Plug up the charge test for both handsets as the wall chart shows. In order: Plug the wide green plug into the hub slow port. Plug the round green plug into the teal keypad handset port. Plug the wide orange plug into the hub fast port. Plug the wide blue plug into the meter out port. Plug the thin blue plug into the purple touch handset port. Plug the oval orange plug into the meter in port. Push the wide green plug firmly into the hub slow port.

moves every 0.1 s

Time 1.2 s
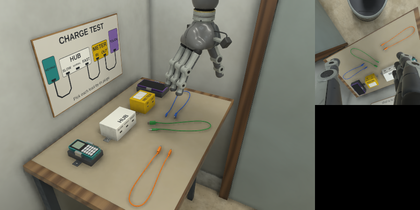C533 R534583417500600500413500450152t500408676i530590678m500590678r470590678e584464348

hold
Ri500503499r500503499
Ri500513494r500513494
Ri500521490r500521490
Ri500528482r500528482
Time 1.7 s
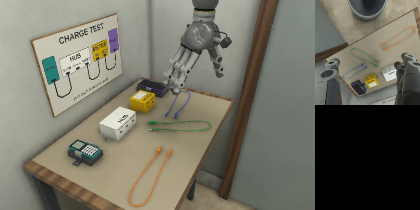C533 R534583417500600500413500450152t500408676i530606671m500590678r470606671e584464348

Ri500521485r500521485
Ri500512490r500512490
hold
Ri500508494r500508494
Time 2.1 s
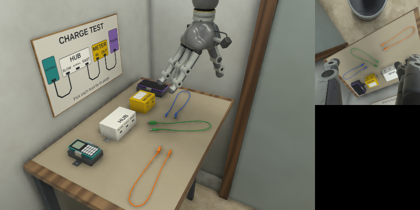C533 R534583417500600500413500450152t500407676i530618663m500590678r470618663e584464348

Rt500501500i500507494m500499500r500507494
R500499500t500509500m500491500
R500498500t500512500m500488500
R500497500t500511500m500489500
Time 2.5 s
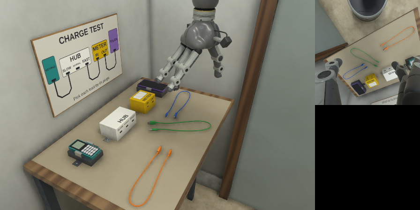C533 R534582417500600500413500450140t500417677i530625657m500580679r470625657e584464347

Rt500509499m500490499
Rt500508499m500489499
Rt500507500m500489500
Rt500507500m500488500
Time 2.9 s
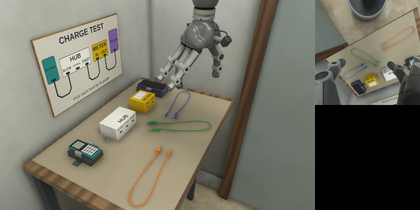C533 R534582417500600500413500450119t500425676i530625657m500568678r470625657e584464347

Rt500507500m500488500 B501500500
Rt500507500m500488500 B508500500
Rt500508500m500488500 B522500500
Rt500508500m500488500 B537500500
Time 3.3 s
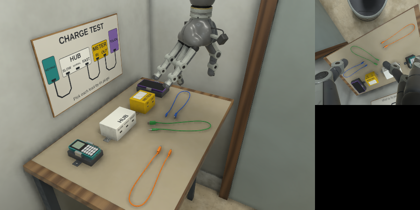C533 R531582422500600501413500450097t500433676i530625657m500553678r470625657e582464351

Rt500509500m500488495 B548500500
Rt500510500m500488490 B553500500
Rt500510499m500487483 B554500500
Rt500510499m500489486 B550500500
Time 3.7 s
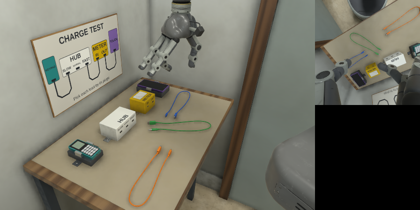C533 R519582443500600500413500450070t500443676i530625657m500536665r470625657e571464371

Rt500509500m500490492 B542500500
Rt500511493m500490497 B529500500
Rt500512489m500488500 B514500500
Rt500512485m500488499
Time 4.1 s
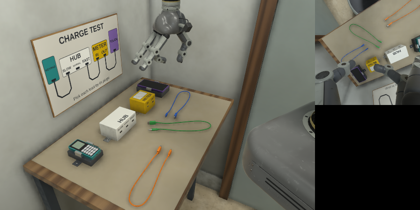C533 R514582452500600500413500450044t500457669i530625657m500524660r470625657e564464382

Rt500513487m500490500
Rt500510492m500495500
Rt500508496m500497500
Rt500506499
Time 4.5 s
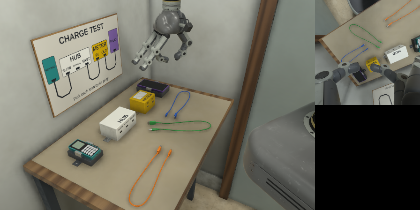C533 R514582452500600500413500450026t500468658i530625657m500517660r470625657e564464382

Rt500505500
Rt500507501m500499500
Rt500507500
Rt500506500
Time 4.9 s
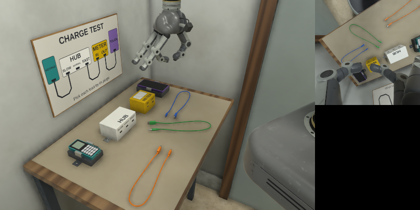C533 R514582452500600500413500450017t500476658i530625657m500516660r470625657e564464382

Rt500505500
R500501500t500505500
R497508497t500505500
R495517494500498500500t500501499i500499500m500497499r500499500
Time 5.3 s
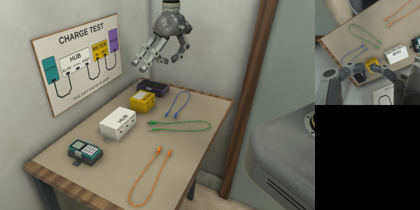C533 R513585451500600500413500450012t500481658i530625657m500516660r470625657e564464382

R492530492500490501500t500504497i500497503m500491496r500497503
R491540491499482501500t500501499i500500499m500497499r500500499
R492546491498474502500t500501500m500502501
R491549492498467503500
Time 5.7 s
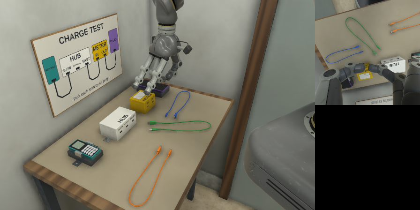C533 R510600447499600498429498430006t500482657i530622660m500512658r470622660e561470389

R492549492498464502500i500505496r500505496
R493550493498464502500i500505496r500505496
R493550494498466502500
R494549494498470502500
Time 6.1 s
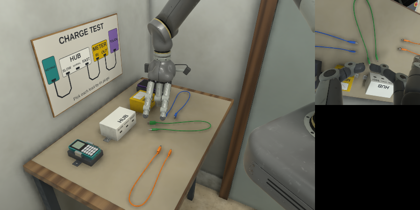C533 R506622444499600493476493403010t500482657i530624658m500515660r470624658e558483403

R495544495499478501500
R497537497499487500500
R498525497500494500500
R499515499
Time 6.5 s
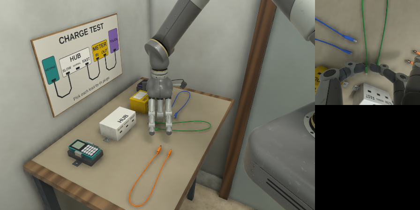C533 R504640443501600491500491400010t500482657i530625657m500515660r470625657e555495410

R500507499
hold
hold
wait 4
R501501500
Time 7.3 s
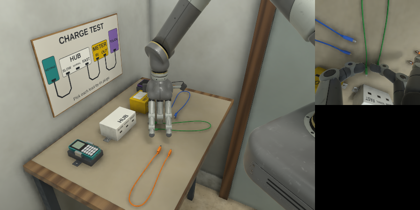C533 R504641442500600492500492400010t500482657i530625657m500515660r470625657e554496410

R502503500500498500500
R502505501500497500500
R502505501500496500500
R502505501500496500500
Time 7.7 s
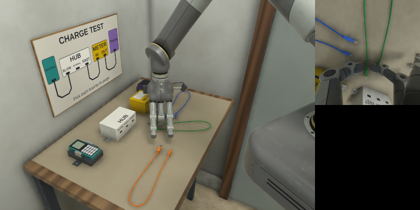C533 R505642443501600492504492400010t500482657i530625657m500515660r470625657e555497411

R502505500500497500500
R502505500500498500500
R501504500
R500502500
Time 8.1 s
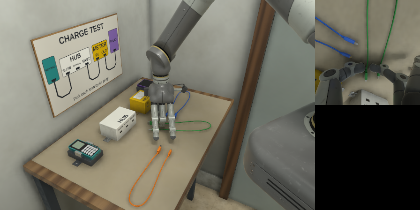C533 R506645443501600492507491401010t500482657i530625657m500515660r470625657e555498412

R500502500
R500503500
R500503500
R500502500
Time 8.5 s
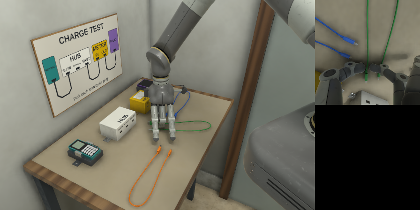C533 R506646443501600492507492401010t500482657i530625657m500515660r470625657e554499412

R500502500
R500503500
R500503500
R500503500
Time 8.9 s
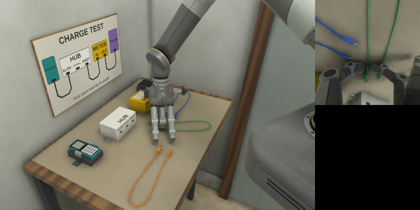C533 R506647443501600492507492401010t500482657i530625657m500515660r470625657e554500413

R500503500
R501504500t500500501
R500500500
hold
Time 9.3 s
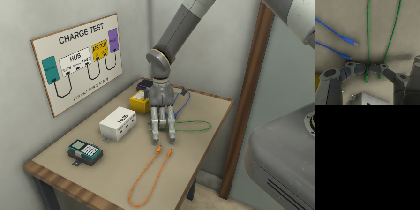C533 R506647443501600492507492401009t500483657i530625657m500515660r470625657e554500413

Rt500499502
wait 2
Rt500499502
R501499500
R501494500499499500500
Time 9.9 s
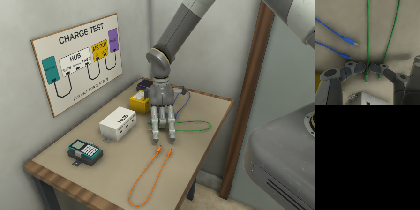C533 R506647443501600492507492401009t500483658i530625657m500515660r470625657e554500413

R499490500
R496488499t500500499
R493489499499500500500
R490495501497500500500
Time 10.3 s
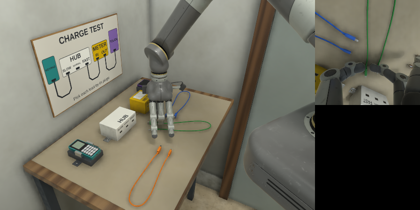C533 R504642443501600490508490401010t500482658i530625657m500515660r470625657e555497412

R489501504495500500500
R489503504494500500500
R490503503495500500500
R494504501497500500500
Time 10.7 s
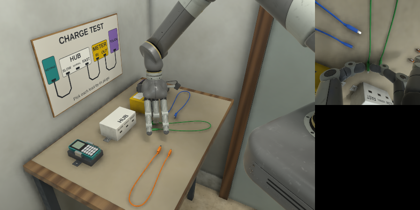C533 R499643444501598482508482402010t500482658i530625657m500515660r470625657e554504415

R498504499
R500502497
R501501494
R501502493
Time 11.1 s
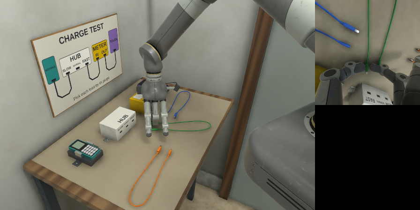C533 R499644442501598482508482402010t500482658i530625657m500515660r470625657e554504415

R501503493
R501504493
R501504494
hold
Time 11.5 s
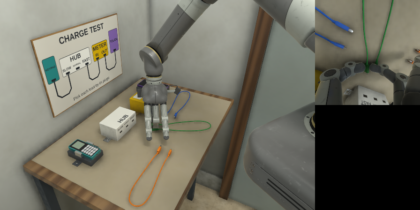C533 R499646440501598482508482402010t500482658i530625657m500515660r470625657e553504415

hold
R500500500
hold
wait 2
R500496500
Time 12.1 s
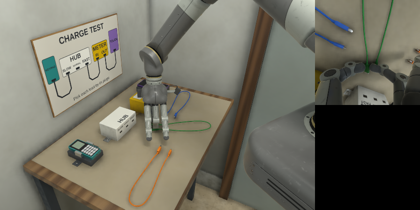C533 R499646440501598482508482402010t500482658i530625657m500515660r470625657e553504415

R500492500t500497500m500503500
R499490501
R497490502501501500500
R492490504504504500500
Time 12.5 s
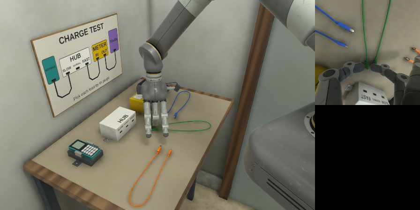C533 R499642440501598483508483402014t500480658i530625657m500518660r470625657e554502414

R489492505506507500500
R491497504505505500500
R495502502
R499503501
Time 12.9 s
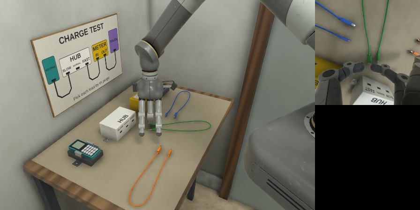C533 R495640442500599489501489401015t500479658i530625657m500518660r470625657e551500411

hold
hold
R500500500
hold
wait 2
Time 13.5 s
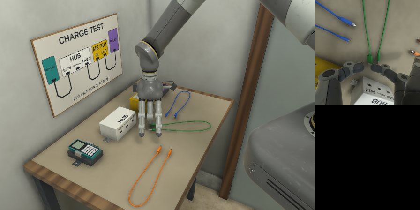C533 R495641442500599489501489401015t500479658i530625657m500518660r470625657e551500411

R505503496
R510506492
R508511494
R503514498
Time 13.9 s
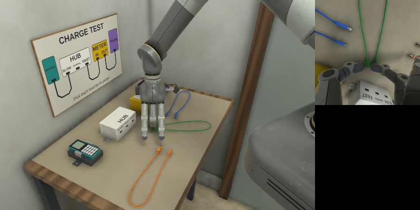C533 R498643440500599489501489401015t500479658i530625657m500518660r470625657e551500411

R500511500
R500505501
R500502500
hold
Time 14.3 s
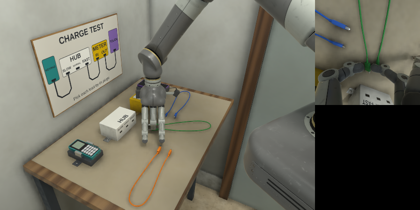C533 R498646440500599489501489401015t500479658i530625657m500517659r470625657e551502412

Rm500501501
Rt500506500m500496501
hold
Rm500496501
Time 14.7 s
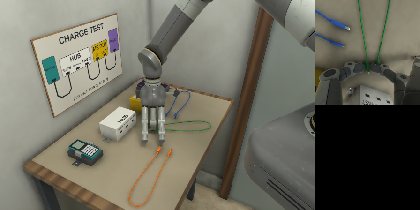C533 R498647440500599489501489401009t500482658i530625657m500515660r470625657e551502412

Rt500504500m500496501
Rt500502498i500499501m500496498r500499501
Rt500508494i500496503m500486491r500496503
Rt500514489i500492506m500478484r500492506
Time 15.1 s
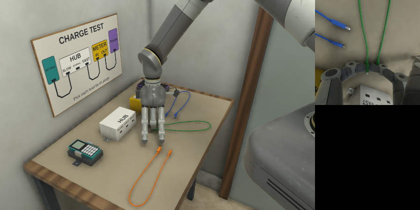C533 R498647440500599489501489401004t500484658i530624658m500512659r470624658e551502412

Rt500515489i500493506m500477484r500493506
Rt500516490i500492506m500478487r500492506
Ri500492506m500478488r500492506
R500498500i500492506r500492506
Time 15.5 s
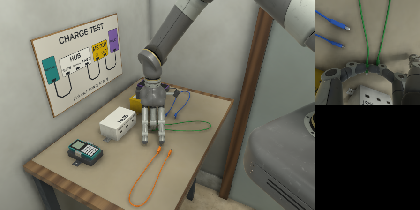C533 R498647440500599489501489401001t500485657i530614665m500510657r470614665e550502412

R500496500i500492505r500492505
R500495500i500492505r500492505
R500496500i500492505r500492505
R500496500i500492505r500492505
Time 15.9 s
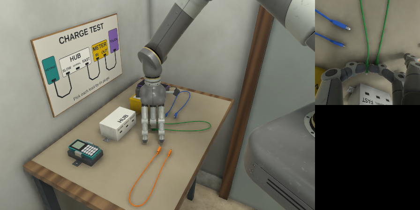C533 R498645440500599489501489401001t500485657i530606671m500510657r470606671e551501412

R501494500
R501494500
R500497500
hold
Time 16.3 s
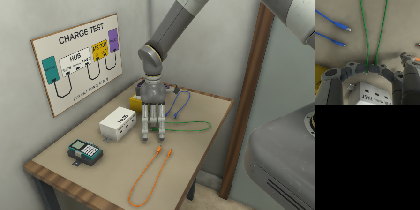C533 R498643440500599489501489401001t500485657i530599675m500510657r470599675e552500411

hold
R505492501
R513483502
R528481505499499500500
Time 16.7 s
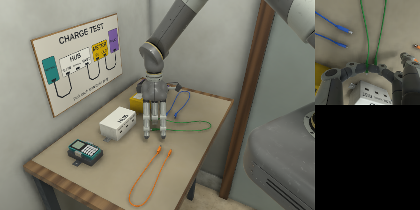C533 R499641440500599489501489401001t500485657i530599675m500510657r470599675e554496411

R543486507498497500500
R552494509498496500500
R555502509498495500500
R548510507498496500500
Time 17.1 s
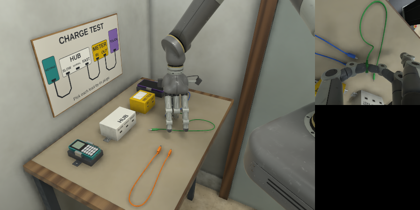C533 R522637444500599487507487401001t500485657i530599675m500510657r470599675e568491412

R537516506498498499500
R522517504499499499500
R510514502
R503507500e495503501
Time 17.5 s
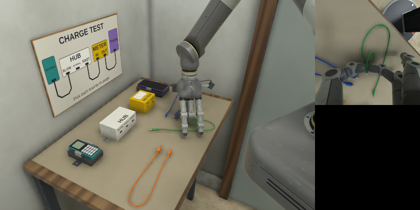C533 R533643445501599485509485402001t500485657i530599675m500510657r470599675e574494416

Rt500516489i500501499m500479488r500501499
R499500500
hold
Ri500498501r500498501
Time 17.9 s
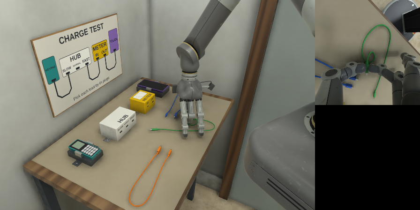C533 R533644445501599485509485401001t500485657i530600674m500510657r470600674e573494416

R500503500
R500505500
R500505500
R500504500t500513492m500484492
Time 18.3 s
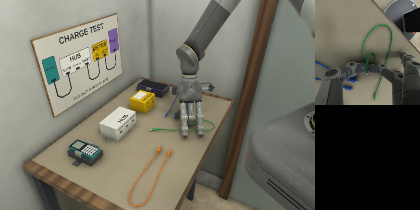C533 R533646445501599485509485402001t500485657i530598676m500510657r470598676e572495417

Rt500504498m500494498
Rt500499500m500500501
Rt500498500m500501500
Rt500497499m500503499
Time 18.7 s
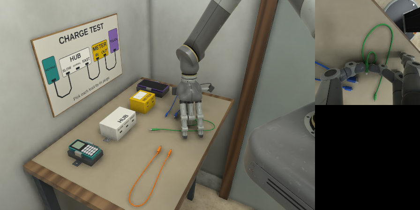C533 R533646445501599485509485401005t500483658i530597676m500512658r470597676e572496417

Rt500497499m500503499
Rt500497499
hold
Rt500499500i500513492m500502501r500513492
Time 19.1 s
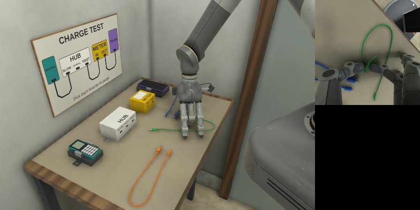C533 R533646445501599485509485401011t500480657i530598676m500514658r470598676e572496417

Ri500516490m500503502r500516490
R500499500t500500501i500516490r500516490
R500495500i500516489r500516489
R500490500i500512491r500512491
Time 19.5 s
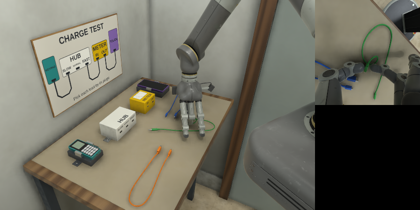C533 R533645445501599485509485401013t500480658i530618663m500517659r470618663e572495416

R500488500i500509493m500501501r500509493
R500488500i500504496r500504496
R500492500i500503497r500503497
R500496500
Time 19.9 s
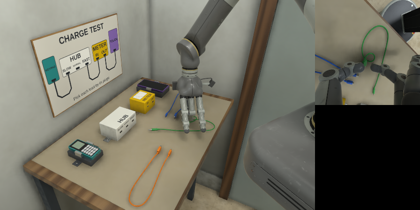C533 R533640445501599486509486401014t500480658i530621660m500518660r470621660e573492415

Ri500504496r500504496
hold
hold
Ri500503497r500503497
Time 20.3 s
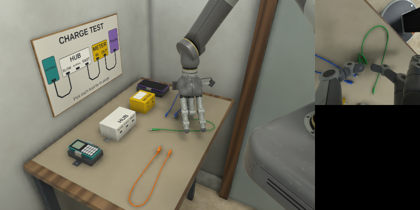C533 R533640445501599485509485401014t500480658i530621660m500518660r470621660e574492415

hold
hold
R500496502500506500500r500503497
R499494505500515500500i500503497
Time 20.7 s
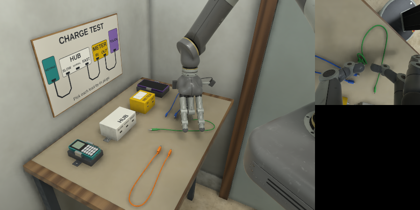C533 R533639446500599485502485401014t500480658i530620661m500518660r470620661e574491414

R499495507500526500500
R498498508500536500500r500503497
R498500509500541500500i500503497
R498501509500542500500r500503497
